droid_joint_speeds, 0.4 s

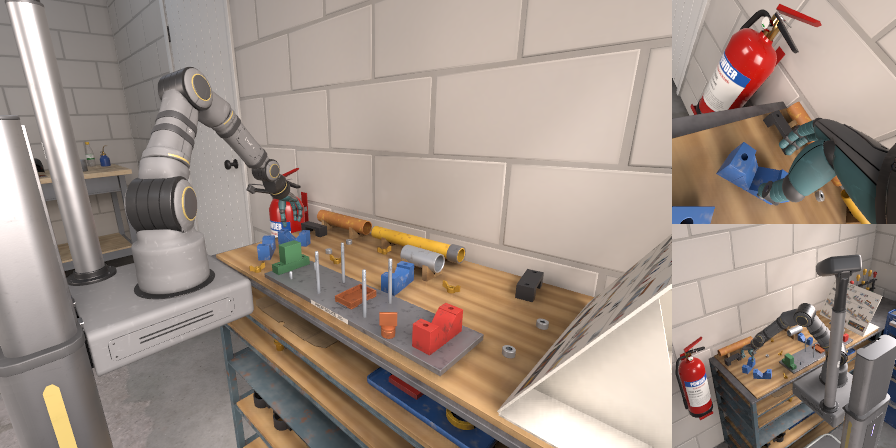R joints -48 30 -22 108 19 5 -4, 506 242 93, 4 1 -100, 95 32 4, 52, tips 12 7 105, 18 72 105, 3 71 106. Torso joints 575. Base. Camera -130 -712 411, 63 72 -28, 75 -66 -4

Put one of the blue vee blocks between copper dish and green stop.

[0.08, 0.03, 0.09, -0.01, -0.01, -0.03, -0.03, 0.36, 0.000, 0.000, 0.000, 0.000, 0.000, 0.000, 0.000, 0.000, 0.000, 0.000, 0.000, 0.000, 0.000]
